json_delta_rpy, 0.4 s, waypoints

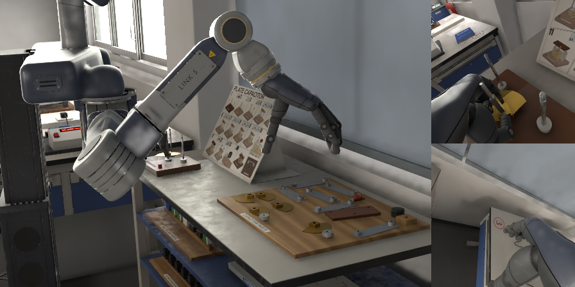R 401 -490 359, 0 0 -100, 97 -26 0, 96, tips 15 -12 123, 21 106 124, 4 106 125, -13 107 122, -28 104 102. L 329 730 44, 30 -2 -95, -12 -99 -2, 9, tips 18 -30 107, 18 -62 109, 7 -45 62, -10 -43 56, -22 -42 50. Base. Camera 22 -1565 651, 20 95 -24, 97 -22 -5

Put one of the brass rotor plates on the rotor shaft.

{"right": {"position": {"x": 0.1, "y": 0.0, "z": -0.1}, "thumb": {"thumb_x": 0.0, "thumb_y": 0.1, "thumb_z": 0.0}}, "left": {"position": {"x": -0.3, "y": -0.2, "z": -12.3}, "grip": 0.00, "thumb": {"thumb_x": 0.1, "thumb_y": -6.0, "thumb_z": -2.8}, "index": {"index_x": 0.7, "index_y": 8.2, "index_z": -4.1}, "middle": {"middle_x": 0.0, "middle_y": 0.0, "middle_z": -0.1}, "ring": {"ring_x": -0.1, "ring_y": -0.2, "ring_z": -0.1}, "little": {"little_x": 0.4, "little_y": 0.0, "little_z": -0.1}}}
